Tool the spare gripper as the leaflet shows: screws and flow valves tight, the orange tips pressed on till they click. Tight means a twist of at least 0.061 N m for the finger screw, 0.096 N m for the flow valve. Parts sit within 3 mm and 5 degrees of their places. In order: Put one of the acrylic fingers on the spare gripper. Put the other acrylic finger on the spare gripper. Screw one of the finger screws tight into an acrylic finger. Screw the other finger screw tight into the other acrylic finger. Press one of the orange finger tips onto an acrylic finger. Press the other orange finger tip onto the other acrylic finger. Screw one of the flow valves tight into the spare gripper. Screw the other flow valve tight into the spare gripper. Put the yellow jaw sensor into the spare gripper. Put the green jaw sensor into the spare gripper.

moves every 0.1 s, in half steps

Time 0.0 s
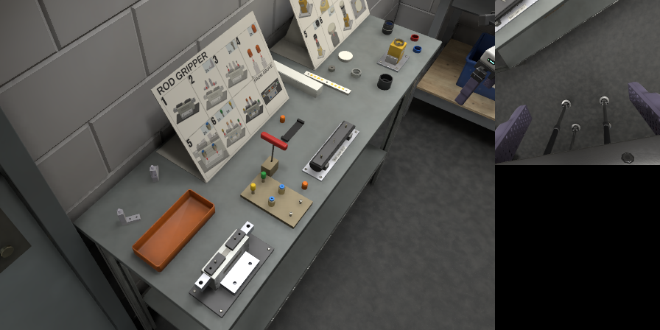C552 R632671440483599502579512561110e717642398

hold
B501502500
B505508500
B510516500
B515524500
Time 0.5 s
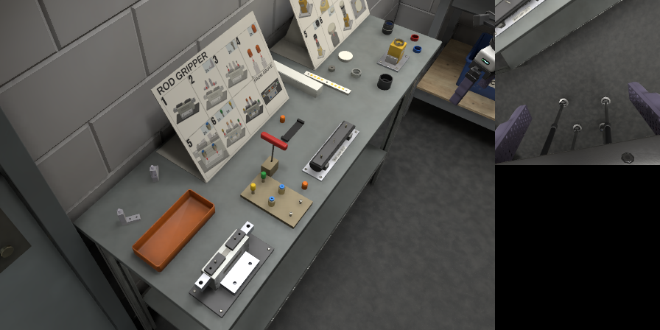C552 R628671440483599502579512561110e714642398

B518530500
B521535500
B523538500
B524539500
B523538500
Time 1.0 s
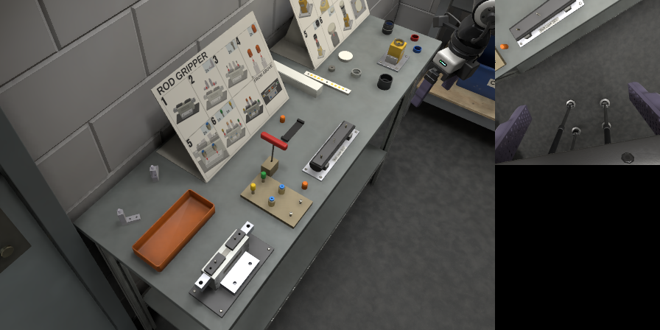C552 R605671438483599502579512561110e692642397

B522536500
B519532500
B516527500
B512520500
B507512500
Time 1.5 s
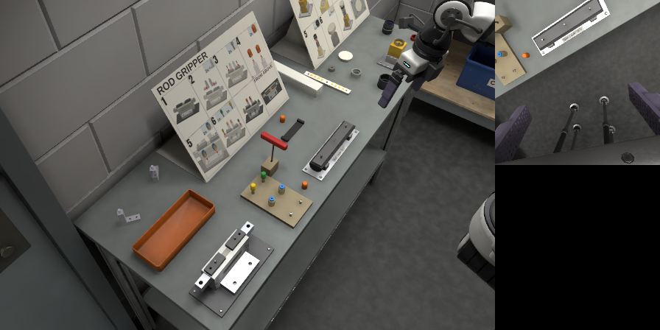C552 R588671437483599502579512561110e674642395

hold
hold
hold
hold
hold
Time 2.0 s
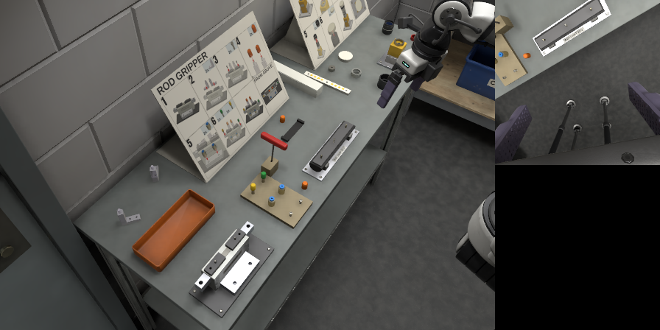C552 R588671437483599502579512561110e673642395

R488504497502502500460
R475508494504504502460
R451516488506504504460
R428524481510506505460
R410530479512510505460
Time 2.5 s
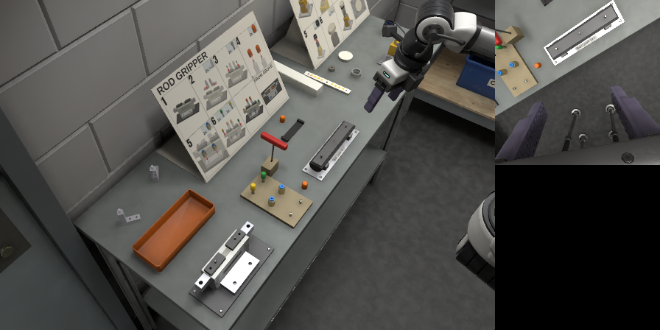C552 R575676434481598509581510558070e669641398

R402532476514512505467
R400532476515512507500e443496545
R400532476515512507500e434510553
R398532476515512507500e426500550
R398532476515510507500e416502549
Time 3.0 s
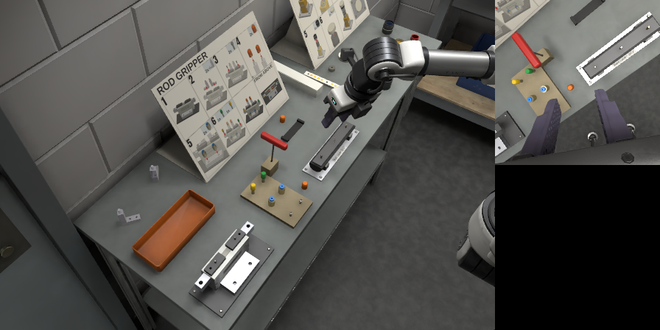C552 R551683429479595523586507550040e653639410

R398530480515510507500e408512551
R398532482515510507500e399502542
R396530484514510505500e392496534
R397530486514510505500e384518535
R397528490514512505500e382524529
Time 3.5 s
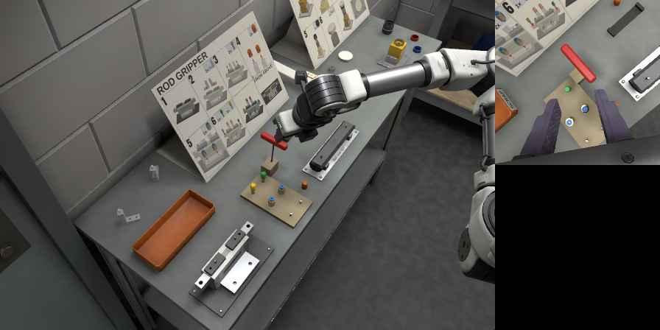C552 R521693424478590538591505542040e625641421

R397530492514512505500
R395528494514510503500
R395526496512508503500
R398526500512510503500
R398528504514510503500
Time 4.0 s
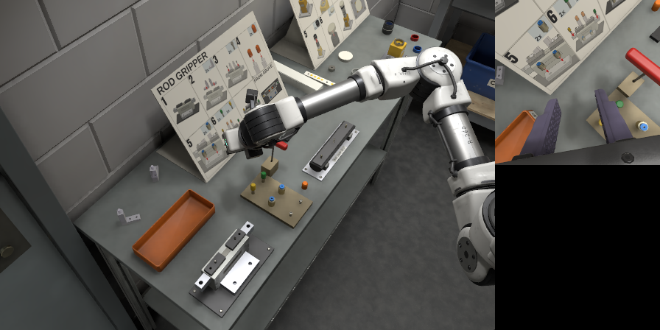C552 R494700424480584551594503533040e594643422

R396526506514510503500
R396526506512508503500
R396526506512508501500
R396526506514510501500
R396524506514510503500
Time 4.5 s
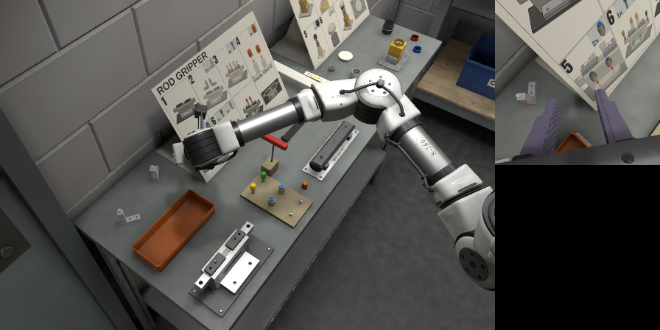C552 R466707425484577562597501525040e564649413

R396526508512508503500
R396526508512508501500
R398526508512508501500
R406526505512508503500
R420526506512506501500
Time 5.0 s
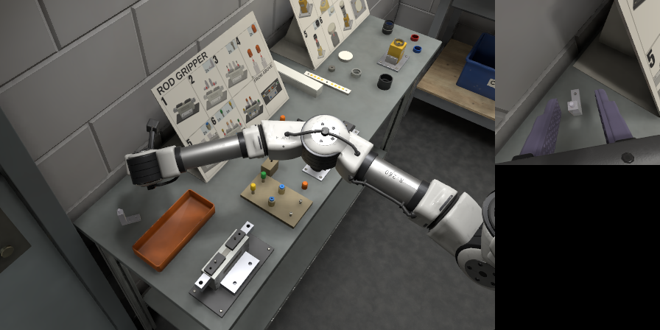C552 R439714426488570570598500517040e538661392

R452526506508504501500
R484526503
R500516506
hold
hold
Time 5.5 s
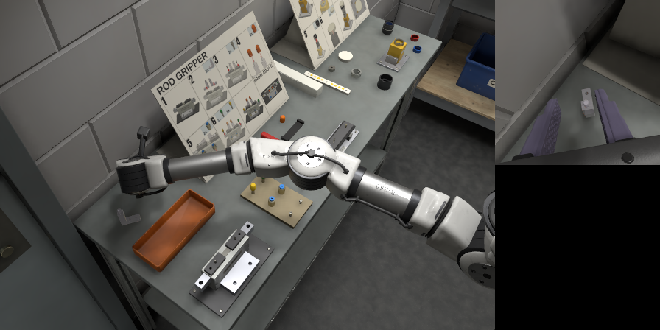C552 R435718427488568572599500516040e532667383

hold
R502506504
R502512506500502500500
R505524510500504500500
R507532512500506500490
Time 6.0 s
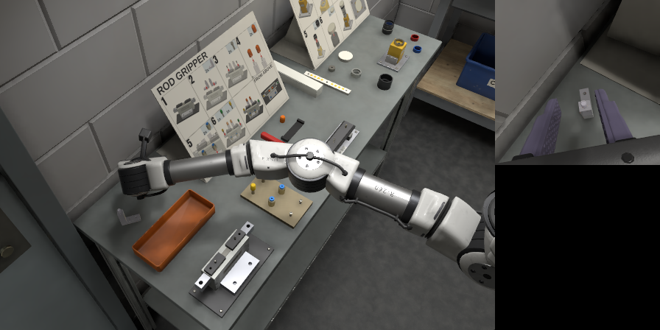C552 R436721429489568572599500514040e531668383

R505536514
R501534510
R501534508
R501532508
R499532508
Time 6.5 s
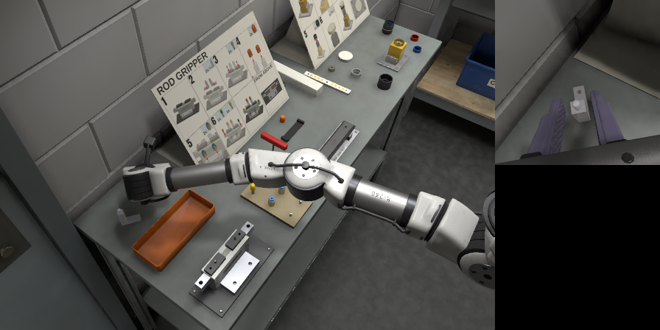C552 R436730431490568573599500513030e530674382

R498530506
R500522504
R500516502
R500508502
hold
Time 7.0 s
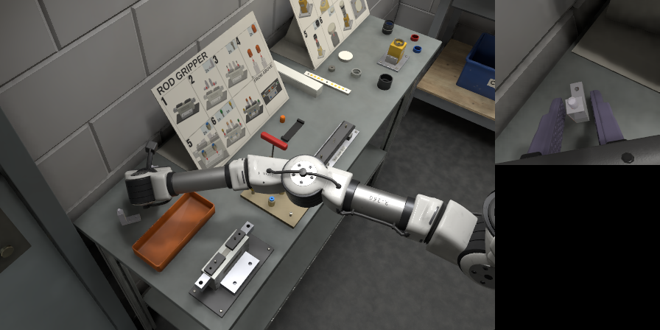C552 R436735432490568573599500513030e530677380

hold
R500500500500500500470
hold
hold
hold
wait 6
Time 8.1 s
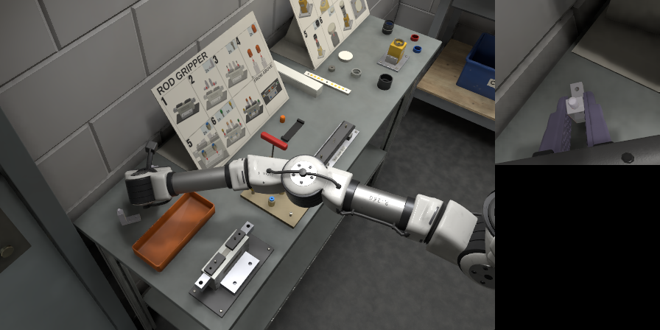C552 R436735432490568573599500513016e530677380

R500488500
R498472500500498500500
R498446500500496500500
R500426496500492500500
R507424487500482500500
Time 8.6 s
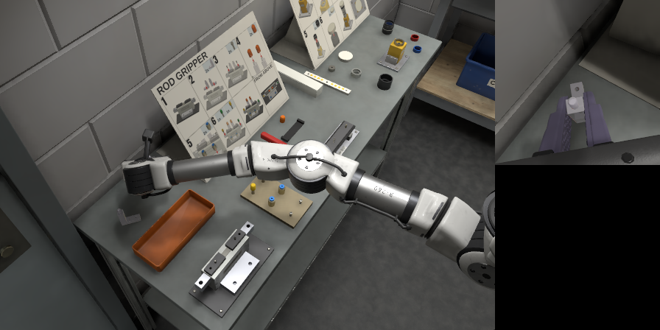C552 R436725432488568572599500516016e532671384

R514438477498472500500
R520460468498466500500
R521478462500464500500
R521488458500462500500
R523492458498460500500
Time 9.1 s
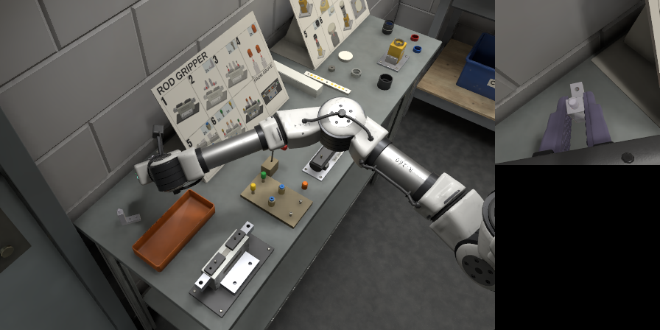C552 R441714422464568564588500548016e547658401

R523494458498460498500
R523494460500462500500
R523494458500462500500
R523492458498462500500
R523492458498462500500
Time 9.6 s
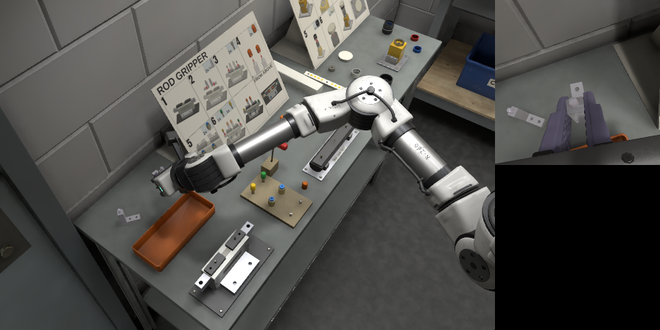C552 R448712411445568548566500575016e561653412

R525492458500462500500
R525492456500460500500e548484522
R525492456500460500500e546482519
R525492458500462498500
R525492458500462498500
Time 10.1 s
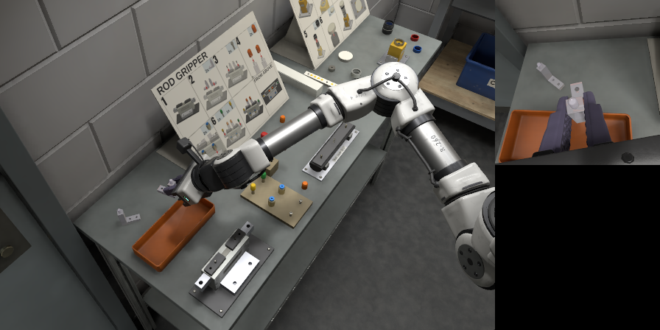C552 R454710400432568526535499594016e573649417

R527492458498462500500
R527492456498462500500
R527492456500462500500
R527494456500462500500e530478504
R529494458500462500500e530476502
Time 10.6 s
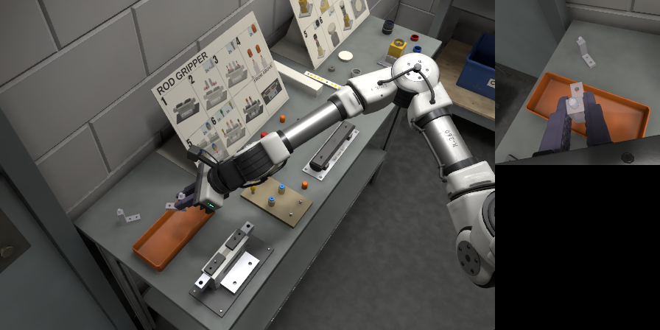C552 R461708388427568501501500600016e583645420

R529492460500462500500e531496508
R529492458498462500500e529520514
R529492458498460500500e527522514
R531492457500460500500e521522510
R531492457502462500500e521530512
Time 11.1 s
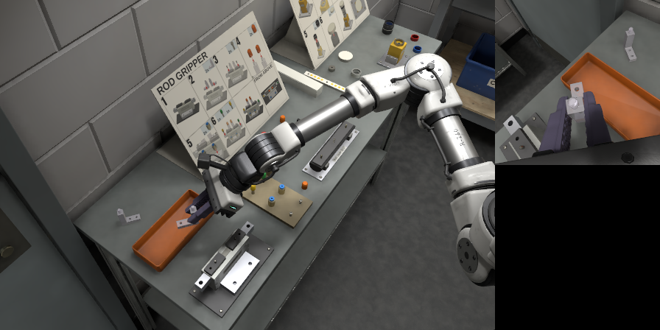C552 R469706376431568475466500594016e591647423

R531494457500462500500
R531494457500460500500
R531492459500460500500
R531492459500462500500
R533492457500462500500
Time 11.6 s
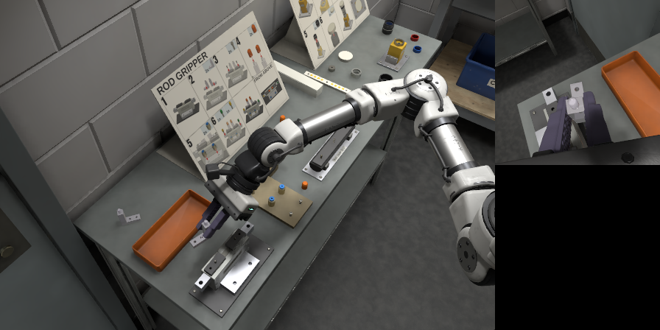C552 R476704366442568455439500579016e594660426

R533496459500462500500
R529506464500464498500
R524518470500470498500
R515526483500484500500
R506526494500494500500
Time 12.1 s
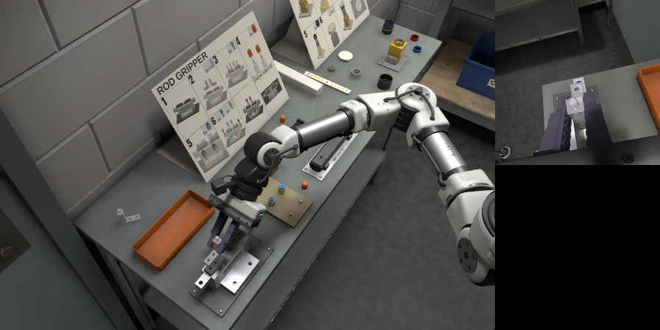C552 R483707358457568441419500559016e592670426

R500516500
R500508500
hold
hold
R500504500
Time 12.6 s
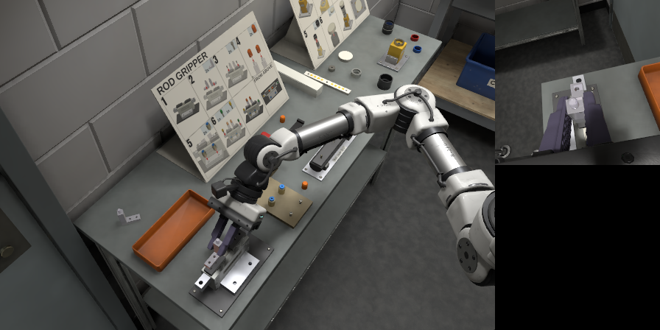C552 R483709358457568441419500559016e592671426

R500510500
R500514502500500502500
R500516502
R500514502
R500510500
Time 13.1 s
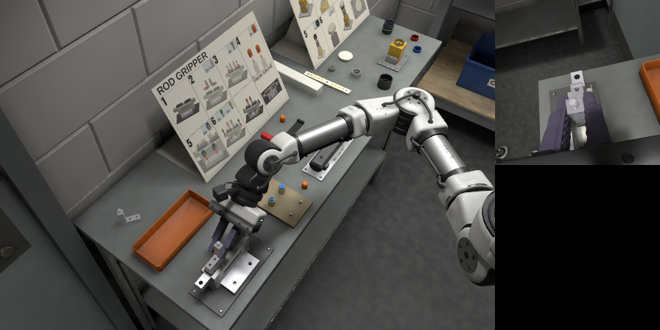C552 R483713358457568441419499559016e592673426

R500508500
R500510500
R500510500
R500508500
hold
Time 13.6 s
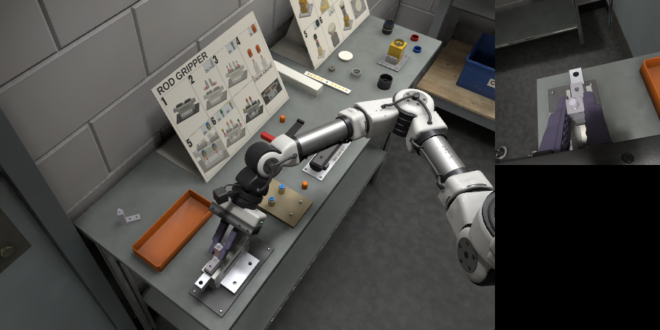C552 R484714358456568441419499559016e592674426

R500504500
hold
hold
R500504500500500500510
R500504500500500500509
R500502500
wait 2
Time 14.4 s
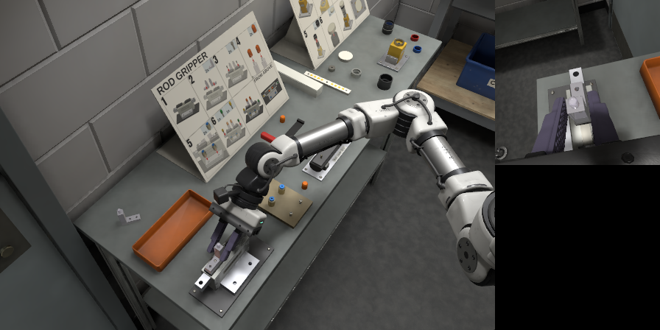C552 R484715358456568441419499559025e593674426

hold
R500500500
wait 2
R500488500
R500472500
R500446500
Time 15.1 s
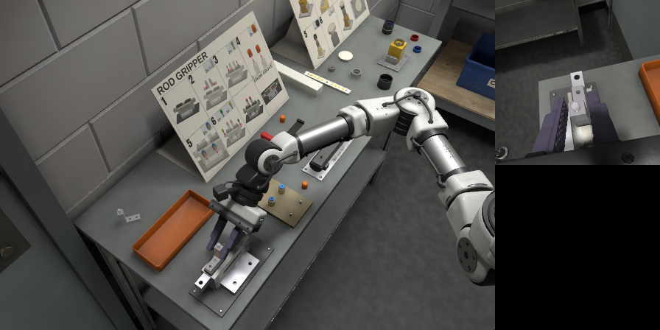C552 R484711358456568441419499559025e592673426

R496426502500502500500
R479416512500506500500
R458420523500510498516
R431448537500514498500
R412480549500520500500
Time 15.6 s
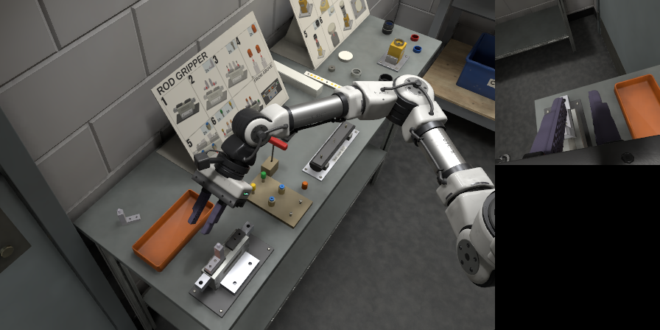C552 R473693364452568445425500566034e587663425

R404498554500522500500
R402502556500522500500
R400502556502522502500
R400504556502522502500
R402504556500522500500
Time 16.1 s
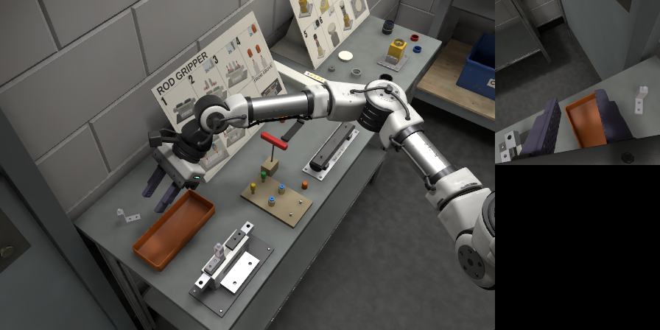C552 R447693379442568455439500579041e571661419

R402504556500522500500
R404510556502522500500
R408520553502524502500
R423542546502524502500
R441564537502524500500
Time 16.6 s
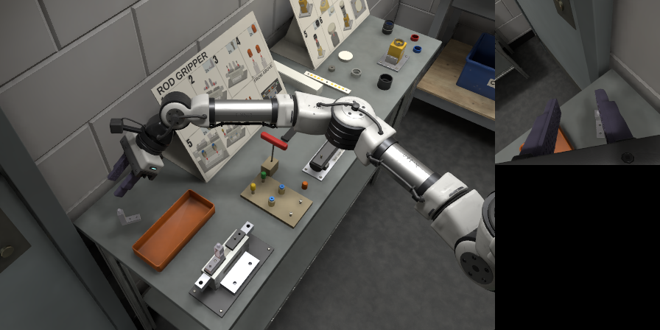C552 R426696391435568466454500589041e553663408

R464582523502520500500
R483590511502518500500
R496590504500514502500
R500580502500512502500
R500560502500510500500
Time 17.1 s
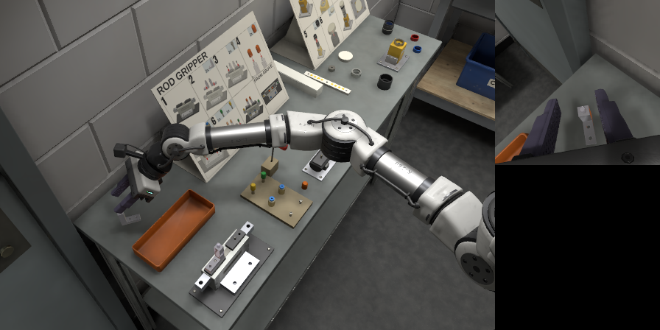C552 R421718395431568476467500595041e551672406

R500540500
R500520500
R500506500500502500500
hold
hold
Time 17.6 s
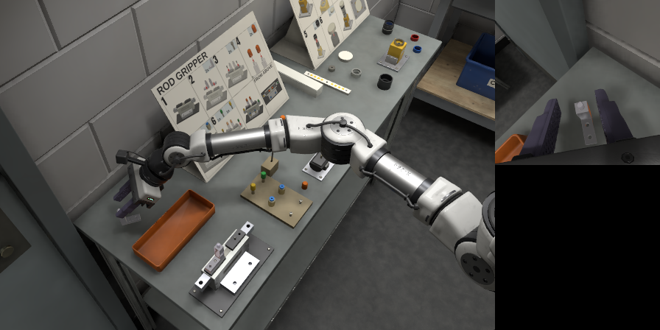C552 R421723395430568478470500595041e551674406

R500506500500500500490
R498512500
R496520498
R494526498
R494530498502500500500
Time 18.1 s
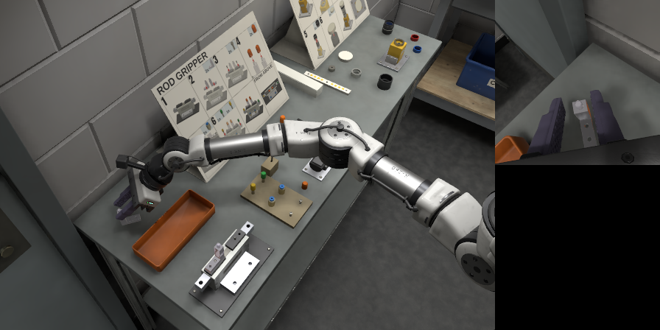C552 R420728395430568478470500595031e550676405

R494532498
R494532498
R492530499
R494520498
R496514500
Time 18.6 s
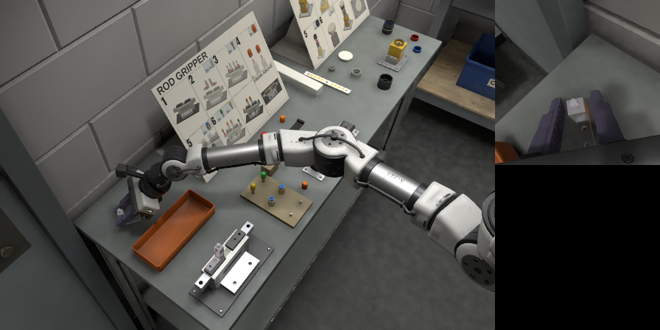C552 R418735394430569479470499595031e548681403

hold
R500502500
hold
R500500500500498500470
hold
hold
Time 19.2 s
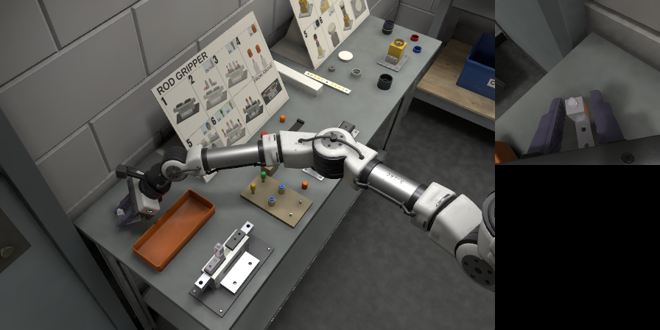C552 R418736394431569478469499595031e547681402

R500500500
hold
hold
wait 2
R500488500
R500474500
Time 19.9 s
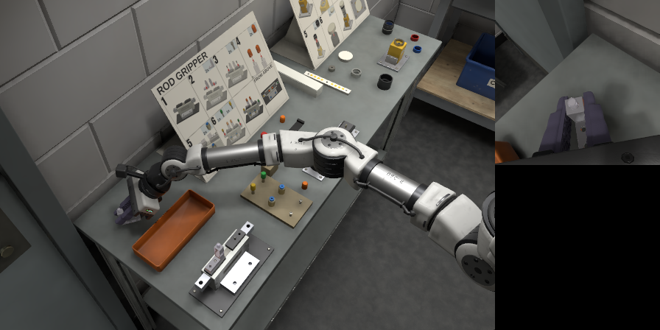C552 R418734394431569478469499595016e547681402

R500448500500496500500
R504430500500494500500
R526420500500490500500
R552426500500484500500
R578446502498482500500
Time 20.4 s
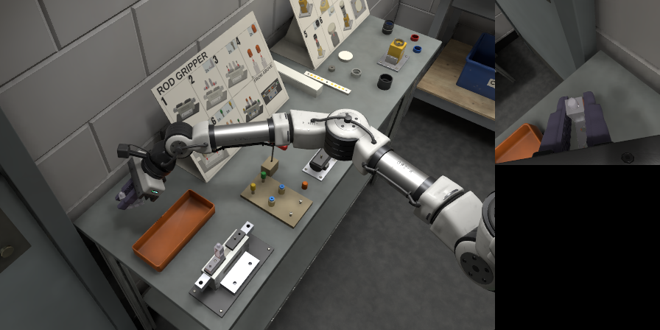C552 R425716394433568472461499592016e553673408

R596470501498480500500
R606482498498478500500e591490557
R608484494500478498500e588494547
R607484484500476498500e585500540
R604484474498476498500
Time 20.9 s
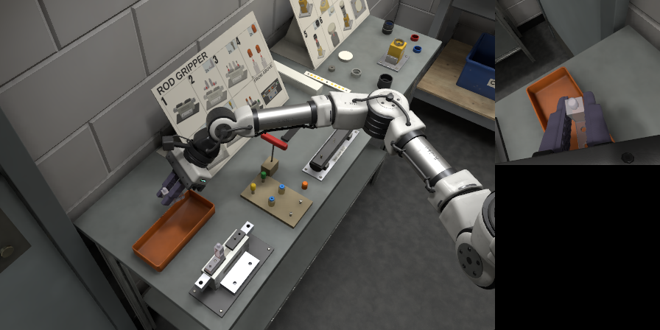C552 R453711392439569460444499583016e576670421

R601484462498474500500
R598484450498474500500
R592484441500474498500
R587484433500474498500
R583486429498476500500
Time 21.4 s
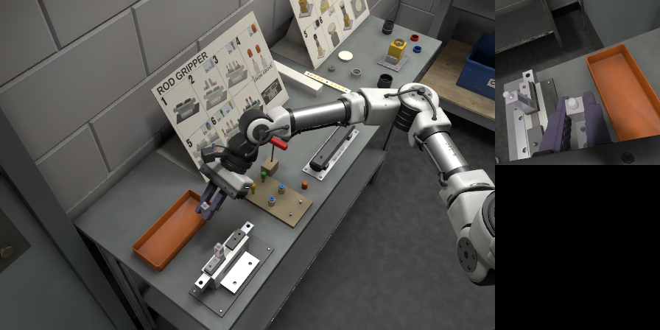C552 R477707377450569448427499569016e593670426

R579488430498476500500
R564500443498480500500
R545516458498486498500
R524526478500492498500
R507526491
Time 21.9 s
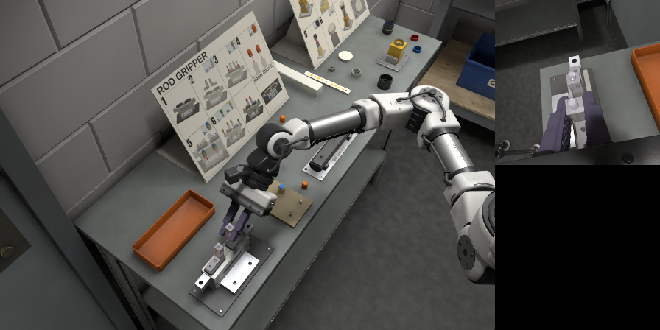C552 R489709366457569441419500559016e600672427

R500516500
R500506500
hold
hold
R500504500498500500500
R500508500496500500500
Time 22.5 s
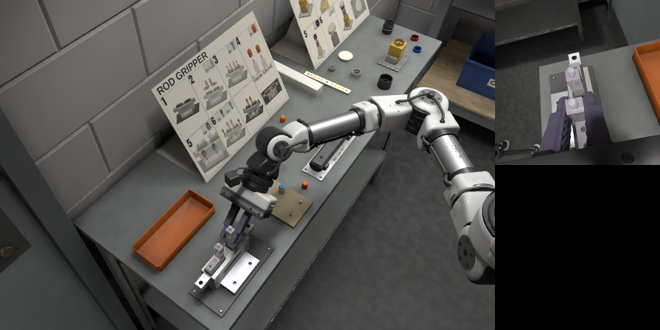C552 R490711366457568441419500559016e600674427

R498510500
R498510500
R500508500
R500508500
R500508500
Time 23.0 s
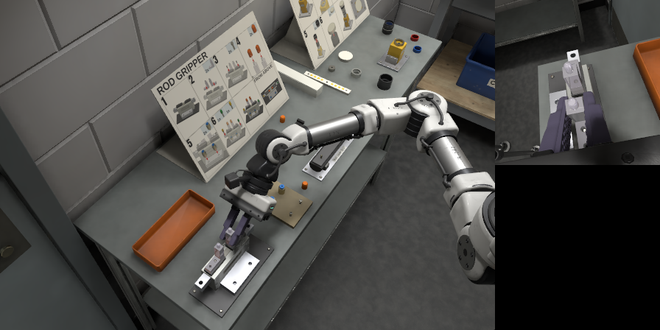C552 R489714366457568440419501559016e600676427

R500510498
R500508498
R500508498498500500500
hold
hold
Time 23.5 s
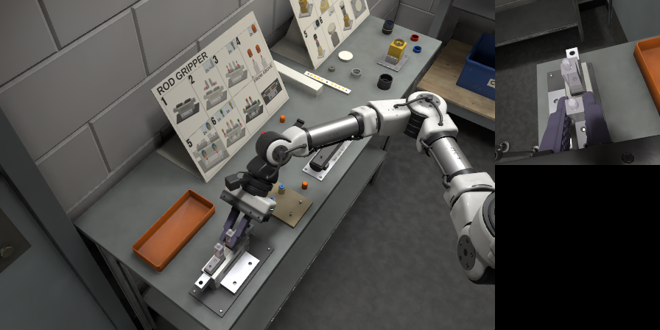C552 R489715366457567440419501559016e600677427

R500504498500500500510
R500502498500500500509
hold
hold
hold
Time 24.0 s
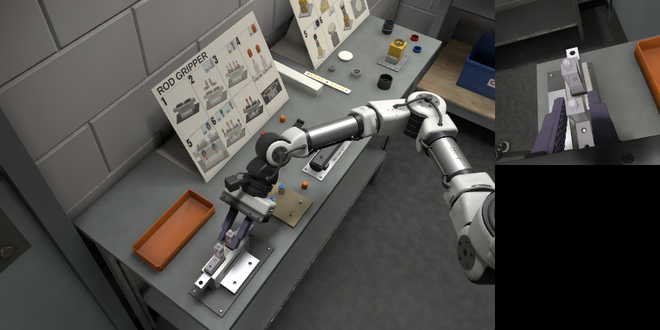C552 R489715366457568440419501559025e600677427

hold
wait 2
R500486502
R500468502
R500442502
R504420504502502498500
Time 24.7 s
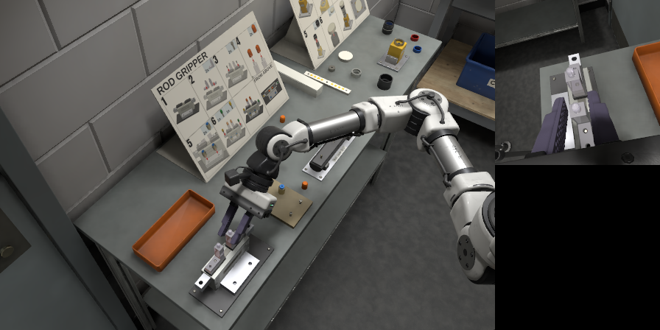C552 R489709366457567440419500559025e600674427

R521418518507508491500
R541430535513512485500
R558460550519516481500
R567488557520518476500
R569502563522520474500e555426486
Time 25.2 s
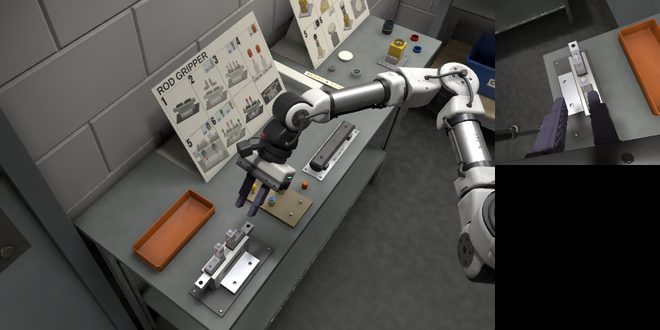C552 R501695376461580454427503568025e610654426

R569506563524520474500e551424480
R571508561524520474500
R569512561522518474500e539458483
R565524557522518474500e529484492
R558540552522520474500e516502499
